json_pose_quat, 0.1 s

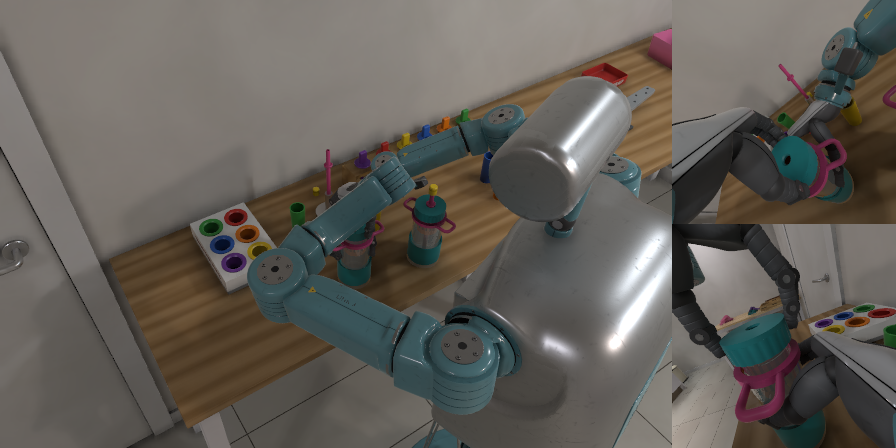R 456 -8 952, -65 59 -47, 67 74 0, 59, tips 15 7 125, 21 79 125, 4 82 125. L 458 -14 1039, 0 1 -100, -99 12 1, 61, tips 15 -8 124, 21 -84 126, 4 -84 125. Base. Camera -84 649 1917, 47 -52 -72, -75 -67 -1
{"right": {"position": [0.456, -0.008, 0.952], "rotation": [0.478, -0.307, -0.802, -0.185], "gripper": 0.059, "thumb": [0.015, 0.007, 0.125], "index": [0.021, 0.079, 0.125], "middle": [0.004, 0.082, 0.125]}, "left": {"position": [0.458, -0.014, 1.039], "rotation": [0.001, -0.662, 0.749, 0.005], "gripper": 0.061, "thumb": [0.015, -0.008, 0.124], "index": [0.021, -0.084, 0.126], "middle": [0.004, -0.084, 0.125]}, "base": [0.000, 0.000, 0.000]}

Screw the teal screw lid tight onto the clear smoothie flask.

{"right": {"gripper": 0.044, "thumb": [0.017, 0.037, 0.121], "index": [0.020, 0.060, 0.122], "middle": [0.004, 0.071, 0.123]}, "left": {"position": [0.458, -0.014, 1.033], "rotation": [0.001, -0.649, 0.761, 0.005], "gripper": 0.047, "thumb": [0.018, -0.037, 0.120], "index": [0.020, -0.066, 0.124], "middle": [0.005, -0.072, 0.123]}}
